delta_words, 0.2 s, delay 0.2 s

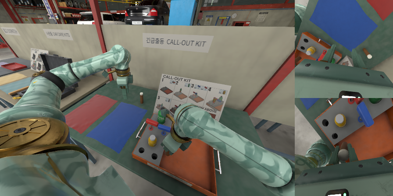R 89 411 202, -14 98 15, 71 -1 71, 25. L -121 331 461, -1 100 -1, -3 1 100, 50. Base. Head 40 38. Camera 562, 0 62 79, 100 0 0

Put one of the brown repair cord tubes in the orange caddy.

R left 61 down 16 near 1 ccw 7 close 25 L right 0 B500500500
